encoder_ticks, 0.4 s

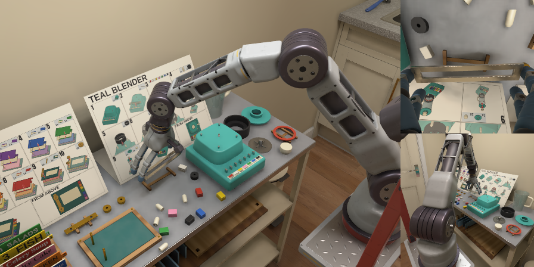R joints -35 38 85 -5 49 -59, 866 362 84, 15 2 -99, -12 99 1, 126, tips 18 -85 140, 18 86 139, -18 79 143, -18 -78 143. Torso joints 314. Base. Camera 139 881 924, 56 -54 -63, -68 -73 2
1655,2479,3020,1990,2604,1372,126,18,-85,140,18,86,139,-18,79,143,-18,-78,143,314,0,0,2048

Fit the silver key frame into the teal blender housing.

1693,2331,3165,1991,2610,1365,126,18,-81,142,18,79,142,-18,79,143,-18,-78,143,314,0,0,2048
